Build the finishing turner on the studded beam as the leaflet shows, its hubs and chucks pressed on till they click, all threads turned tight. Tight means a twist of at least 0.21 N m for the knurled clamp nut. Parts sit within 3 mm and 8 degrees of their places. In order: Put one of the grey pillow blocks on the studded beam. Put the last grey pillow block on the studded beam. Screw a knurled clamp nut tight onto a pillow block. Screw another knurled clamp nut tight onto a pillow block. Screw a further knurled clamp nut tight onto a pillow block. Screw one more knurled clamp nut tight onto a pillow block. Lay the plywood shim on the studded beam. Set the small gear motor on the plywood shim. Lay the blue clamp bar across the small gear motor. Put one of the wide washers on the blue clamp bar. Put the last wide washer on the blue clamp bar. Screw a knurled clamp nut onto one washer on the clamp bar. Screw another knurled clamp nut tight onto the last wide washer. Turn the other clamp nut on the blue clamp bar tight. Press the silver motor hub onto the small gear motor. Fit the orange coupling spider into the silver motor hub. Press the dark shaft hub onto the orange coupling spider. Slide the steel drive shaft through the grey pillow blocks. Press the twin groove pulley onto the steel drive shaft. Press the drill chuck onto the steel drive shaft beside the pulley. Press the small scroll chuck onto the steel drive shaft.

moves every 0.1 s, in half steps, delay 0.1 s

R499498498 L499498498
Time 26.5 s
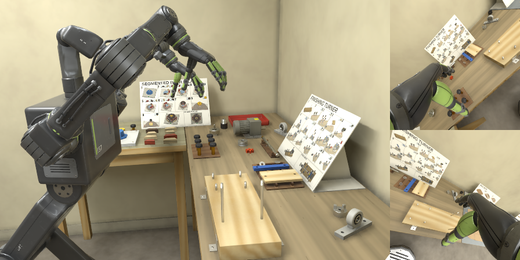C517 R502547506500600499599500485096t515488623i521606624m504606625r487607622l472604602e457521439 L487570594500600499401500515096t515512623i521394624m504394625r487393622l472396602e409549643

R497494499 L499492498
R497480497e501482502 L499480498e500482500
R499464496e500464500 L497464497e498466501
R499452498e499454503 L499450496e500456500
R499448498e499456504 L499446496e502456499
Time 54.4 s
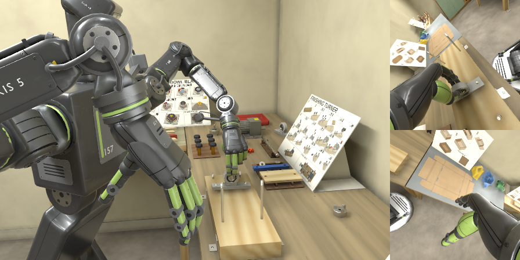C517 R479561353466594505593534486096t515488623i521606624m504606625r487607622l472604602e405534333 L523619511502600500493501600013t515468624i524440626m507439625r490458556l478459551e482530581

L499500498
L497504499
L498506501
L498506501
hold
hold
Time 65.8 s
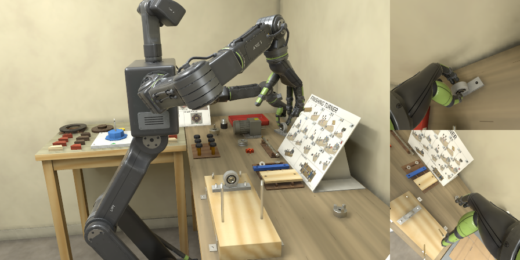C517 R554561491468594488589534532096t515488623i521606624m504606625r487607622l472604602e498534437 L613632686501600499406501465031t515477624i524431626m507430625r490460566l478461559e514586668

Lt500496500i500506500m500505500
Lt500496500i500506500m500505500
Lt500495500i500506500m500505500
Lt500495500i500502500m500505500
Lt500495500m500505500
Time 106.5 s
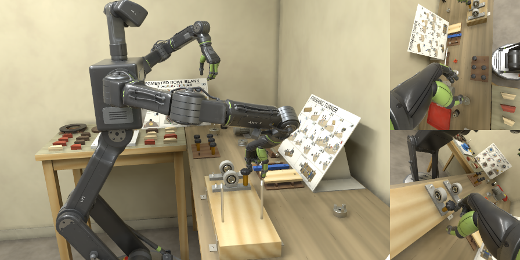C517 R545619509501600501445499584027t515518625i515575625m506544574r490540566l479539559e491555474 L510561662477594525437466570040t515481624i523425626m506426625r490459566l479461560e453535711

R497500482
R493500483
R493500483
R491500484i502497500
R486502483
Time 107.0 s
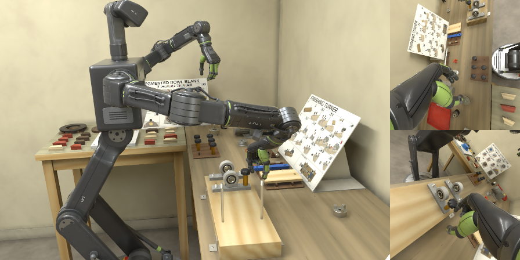C517 R546619506501600501446499584026t515518625i514573625m506544574r490540566l479539559e490556473 L510561662477594525437466570040t515481624i523425626m506426625r490459566l479461560e453535711

R486500490i501501500
R489498491i501503500
R489498493i501505500
R487500498i500506500
R487498500
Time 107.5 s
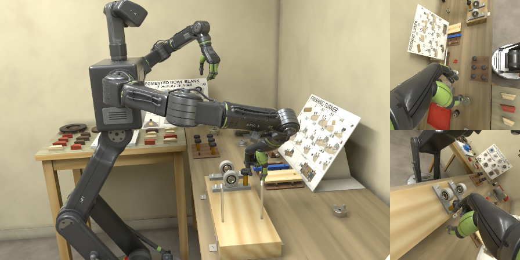C517 R543619502500600501445500584024t515518625i517571625m506544574r490540566l479539559e488556471 L509560662477594525437466570040t515481624i523425626m506426625r490459566l479461560e453535711

R487498498i499506501
R485498500i499507501
R487498504i499507501
R485498507i499507501
R486498509i499509501
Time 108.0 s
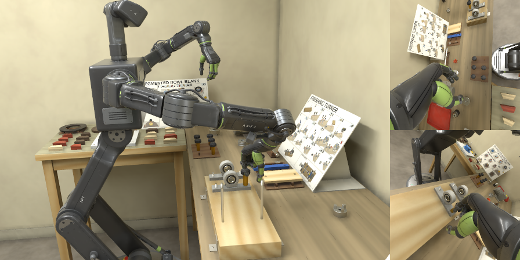C517 R540619502501600501445500584024t515518625i516571625m506544574r490540566l479539559e485555468 L509560661477594525437466570040t515481624i523425626m506426625r490459566l479461560e453535711

R487498511i498510501
R489498512i498508500
R491496511
R493496513i498506500
R494496514
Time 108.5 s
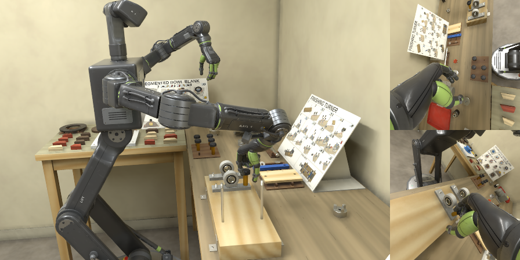C517 R537620503500600501445500583026t515518625i515575626m506544574r490540566l479539559e484555467 L509560661477594525437466570040t515481624i523425626m506426625r490459566l479461560e453535711

R493496517
R495496518
R497496518
R498498515
R500498513i499500500
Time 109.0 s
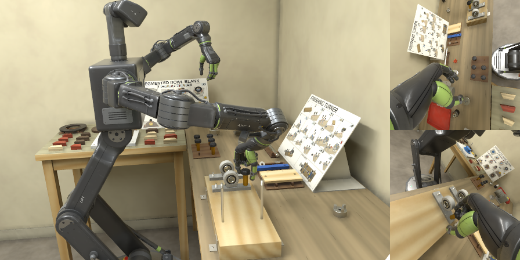C517 R535620507500600501445500583029t515518625i514581626m506544574r490540566l479539559e483555467 L509560662477594525437466570040t515481624i523425626m506426625r490459566l479461560e453535711

R501498510i500498500e506494505
R501498510i500497499
R503496510i501495500
R505496509i501496500
R505498509i501496500
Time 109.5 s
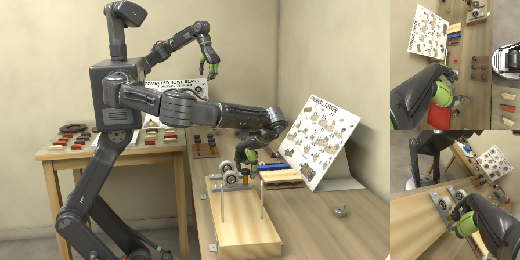C517 R536619510500600501445500583028t515518625i514579625m506544574r490540566l479539559e485555468 L509560662477594525437466570040t515481624i523425626m506426625r490459566l479461560e453535711

R507498508i500496499
R510498505i500496499
R511498503
R509498501i500495500
R504498501
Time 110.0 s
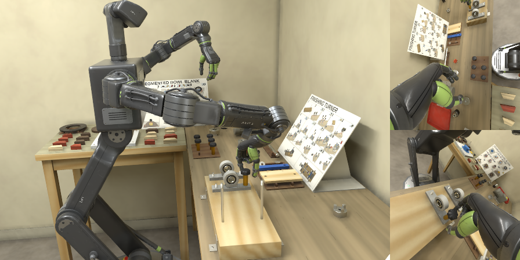C517 R539619512500600501445499583028t515518625i515578625m506544574r490540566l479539559e487555470 L509560662477594525437466570040t515481624i523425626m506426625r490459566l479461560e453535711

Ri500495500
hold
Ri500495499
R499500498
R503500497
R507500496i501495500
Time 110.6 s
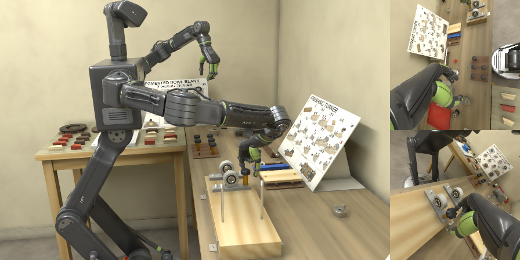C517 R539619512500600501445499584027t515518625i515576625m506544574r490540566l479539559e488555470 L509560662477594525437466570040t515481624i523425626m506426625r490459566l479461560e453535711

R509500495
R511500494i501494500
R510500493i501492499
R510500491
R508500487i501490499
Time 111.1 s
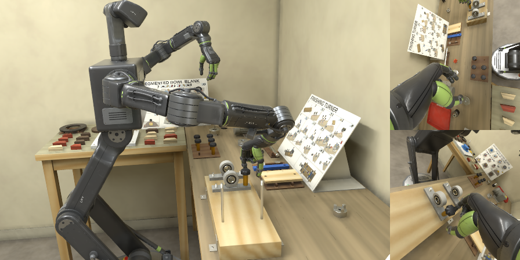C517 R542620512500600501445499583028t515518625i515578626m506544574r490540566l479539559e489556472 L509561662477594525437466570040t515481624i523425626m506426625r490459566l479461560e453535711

R506498486
R502498487
R502500485
R501500483
R500500481i502491499
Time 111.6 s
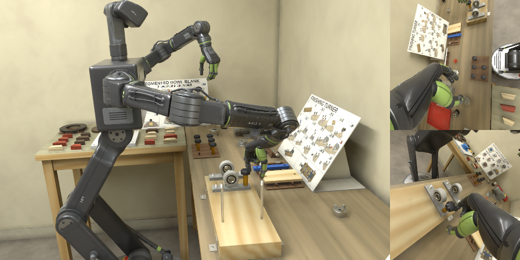C517 R544620510501600501445499584028t515518625i514577626m506544574r490540566l479539559e490556473 L509561662477594525437466570040t515481624i523425626m506426625r490459566l479461560e453535711

R500500479i502490499
R497500499500500500500i503489499
hold
Ri502490499
hold
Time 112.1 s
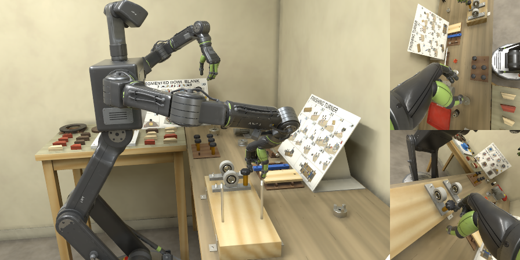C517 R545620509501600501446499584026t515518625i515574625m506544574r490540566l479539559e491556474 L509561662477594525437466570040t515481624i523425626m506426625r490459566l479461560e453535711

Ri502493499
hold
R498500494498498501500i502494499
R503500495i501495499
R503500497i501496499
R492500509
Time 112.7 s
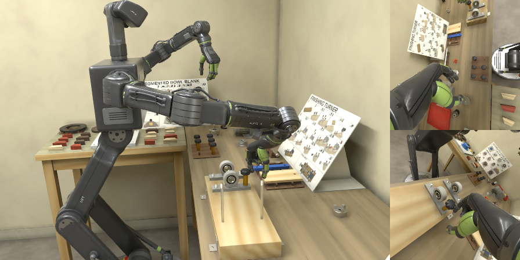C517 R546620509501600500445500584023t515518625i516569624m506544574r490540566l479539559e492557475 L509560662477594525437466570040t515481624i523425626m506426625r490459566l479461560e453535711

R481498521i500501500
R471498522i499505501
R465498515t500503499
R460498506i500504501
R458500501t500502500i500505501
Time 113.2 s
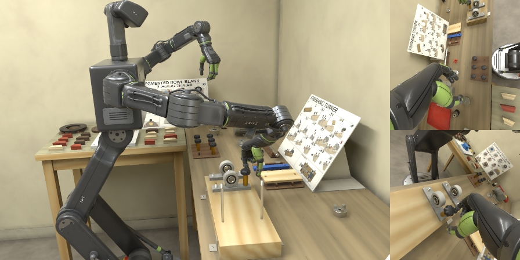C517 R541620513501600501445500584022t515520624i515569624m506544574r490540566l479539559e489556472 L510561662477594525437466570040t515481624i523425626m506426625r490459566l479461560e453535711

R472502498
R489500499
hold
hold
hold
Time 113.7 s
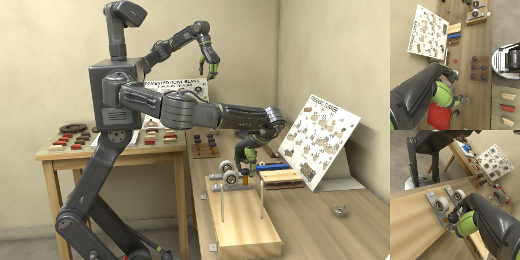C517 R536620513501600501445500584023t515521625i515573625m506544574r490540566l479539559e485556468 L509560662477594525437466570040t515481624i523425626m506426625r490459566l479461560e453535711

Rt500502500
R496496499500502500500t500506500i500490500
hold
R498496501500502500500t500505500i500495500
R498498501500504500500t500501500
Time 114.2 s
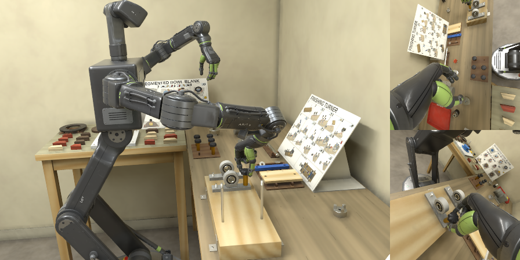C517 R536620513500600501446500584015t515525625i515567626m506544574r490540566l479539559e485556468 L509560662477594525437466570040t515481624i523425626m506426625r490459566l479461560e453535711

R500498500t500510497i501489497m500500499r500500499l500500499
R498498501500506500500t501519494i503480493m500500497r500500497l501500497
R498498501500526500500t502525491i504474490e483494486
R498498501500546500500i504475491m500500497r500500497l501501497
R498496501500556500500m500500497r500500497
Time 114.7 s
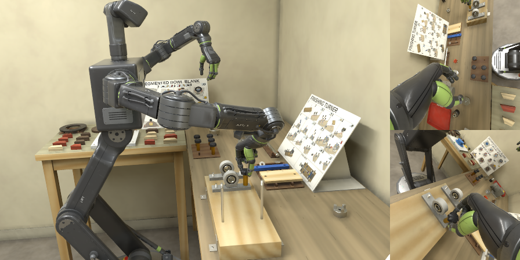C517 R536620513500600500459500591013t515527624i515566625m507544571r490540563l479539556e483556467 L510560662477594525437466570040t515481624i523425626m506426625r490459566l479461560e453535711

R498496501502558499500m500500497l500500498
R498496501501556497500m500500497r500500497l500500498
R500498500499556498500
R500498500500556500500t506525492m500500497r500501497l500501498e464486478
R500496500500554500500
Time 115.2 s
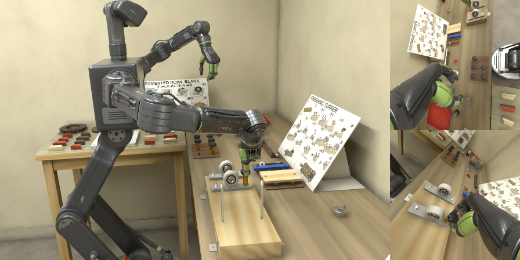C517 R536620513500600501511499599013t512527624i516565625m507544567r490540559l479540553e472555459 L509560662477594525437466570040t515481624i523425626m506426625r490459566l479461560e453535711

R500496500500540500500t507525492m500500497r500501498l500501498
R500498500500526500500
R500498500499520498500t509524492i503478492m500501498r499501499l500501499
R500496500499520498500
R500496500500520500500
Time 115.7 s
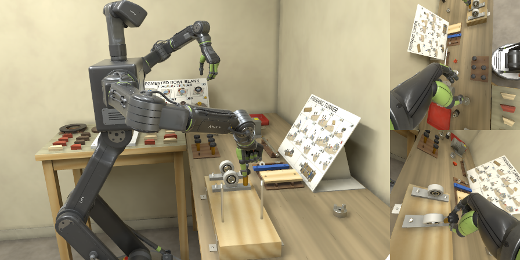C517 R536620513500600501540499591013t511527624i518565625m507545563r490542557l478542551e465553455 L509560662477594525437466570040t515481624i523425626m506426625r490459566l479461560e453535710

R498498501500522500500t511525492r500501499
R497498499500536500500i500477491
R497496499500546500500
R500496500499532498500t513526491
Rt514525492i503480493
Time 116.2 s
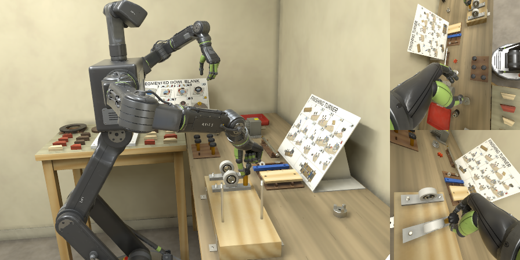C517 R536620514500600502565499576013t509527624i515564625m507545563r490543556l478542551e461552454 L509560662477594525437466570040t515481624i523425626m506426625r490459566l479461560e453535710

R497498499500496500500t515524493i503481494
Rt516524492
hold
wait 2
Rt510515497i501488497
Rt502502500i500498500
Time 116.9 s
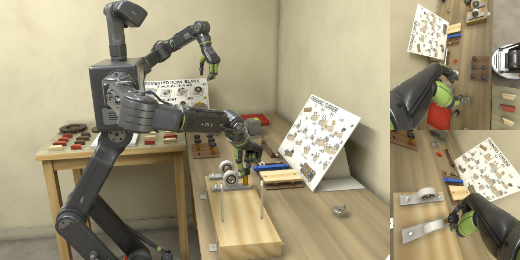C517 R536620514501600502564498577013t511527624i516565625m507545562r490543556l478542551e461552454 L509560662477594525437466570040t515481624i523425626m506426625r490459566l479461560e453535710

Rt500498500i500501500
Rt500496500i500503500
Rt502493500i500508500m500499502r500499501l500499501
R499498498500500500500t504492500i500510500m500499506r500497503
Rt504496500i500507499m500498507r500498506l501498505
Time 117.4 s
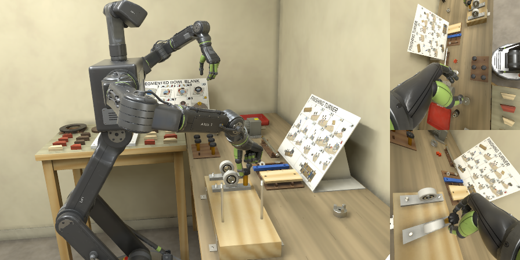C517 R536620514500600502564499577025t512519624i516573626m507544565r490541557l478541552e461552454 L509560662477594525437466570040t515481624i523425626m506426625r490459566l479461560e453535710

R498498501i500502499m500499507l501499503
Ri499500500m500500505r500500503l501498504
Rm500501504r500500502l500499504
Rr500500502
Rr500500502l500500503
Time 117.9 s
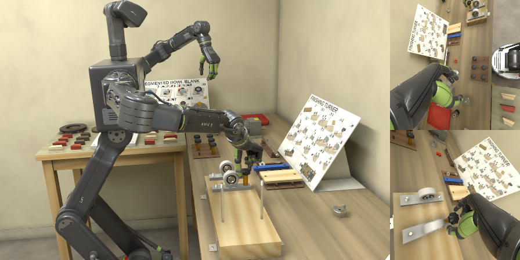C517 R536620514500600502564499577027t514518624i515576625m507544574r490540563l478539558e461552454 L509560662477594525437466570040t515481624i523425626m506426625r490459566l479461560e453535710

R498496501r500500502
R498494501r500500502
R498486501
R498470501
R498458501
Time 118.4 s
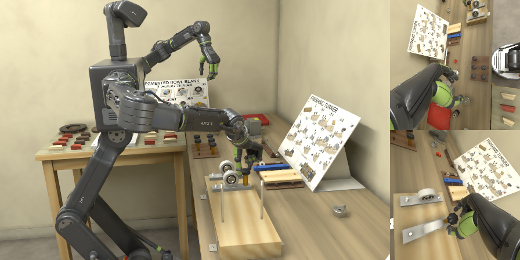C517 R536618514500600502564499577027t514518624i515576625m507544574r490540566l478539560e460552453 L509560662477594525437466570040t515481624i523425626m506426625r490459566l479461560e453535710

R498462501
R496474501
R498486501
hold
hold
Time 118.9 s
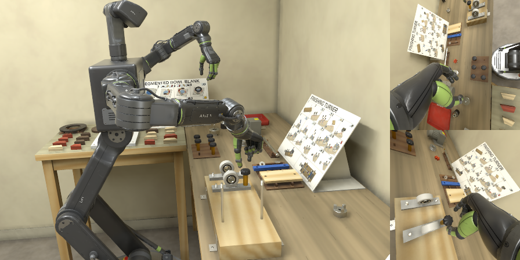C517 R536611514500600502564499577027t514518624i515576625m507544574r490540566l478539560e459551453 L509560662477594525437466570040t515481624i523425626m506426625r490459566l479461560e453535710

hold
R498494513500498500500t501499500i500502500
R497488530500496500500
R496486556500492500500
R497486578500486500500
R496488594500482500500e560486530
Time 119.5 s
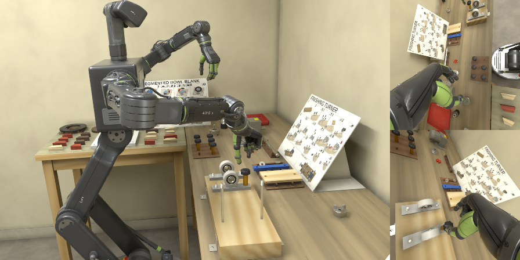C517 R535610520500600502562499579029t515517624i515577625m507544574r490540566l478539560e463551454 L509560662477594525437466570040t515481624i523425626m506426625r490459566l479461560e453535710

R496492595500480500500
R496494595499480498500
R495496596499480498500
R495496596502480499500
R495496598502480499500
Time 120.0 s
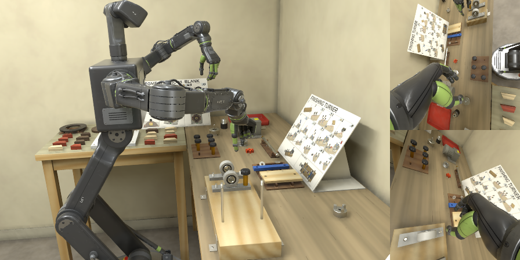C517 R535608546500600501546499589029t515517624i515577625m507544574r490540566l478539560e480548464 L509561662477594525437466570040t515481624i523425626m506426625r490459566l479461560e453535710

R496498600500480500500e566494563
R496498602500480500500e563490568
R496500600502480499500
R494502600501480497500
R495502598501480497500
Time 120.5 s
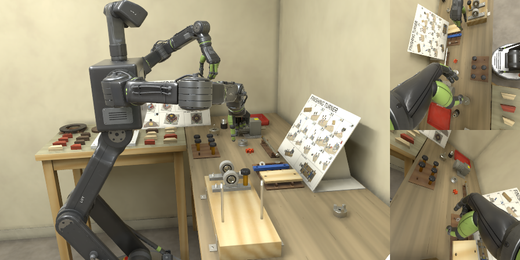C517 R534608574499600501528499596029t515517624i515577625m507544574r490540566l478539560e498548482 L509560662477594525437466570040t515481624i523425626m506426625r490459566l479461560e453535710

R495502596502480499500e543506583
R496504594502480499500
R495504592499480498500
R495508590500482500500
R497512589502482499500
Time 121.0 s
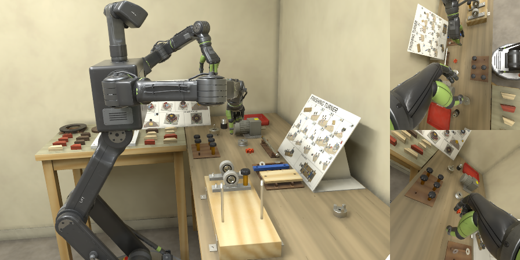C517 R533610604500600500507500600029t515517624i515577625m507544574r490540566l478539560e510552511 L509561662477594525437466570040t515481624i523425626m506426625r490459566l479461560e453535710

R497514583502484499500e512524586
R496518568502486499500e507518575
R496516547501490497500
R495514525
R499504509
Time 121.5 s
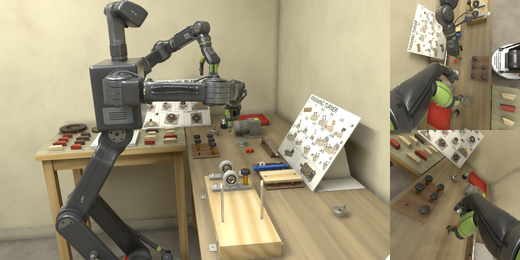C517 R532615622499600501495499600029t515517624i515577625m507544574r490540566l478539560e512556526 L509561662477594525437466570040t515481624i523425626m506426625r490459566l479461560e453535710

hold
hold
R497498499
B499500500
B490500500
